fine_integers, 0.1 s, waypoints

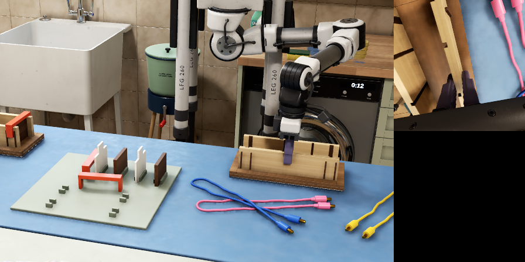R 608 185 69, 0 0 -100, 99 -13 0, 12. Base. Camera 1984 63 721, -92 -8 -39, -10 100 2
60778,18455,6912,23644,20665,17,1168,0,0,0

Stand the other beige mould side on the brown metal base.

60809,18442,6922,23613,20640,-26,2468,11,-32,-2
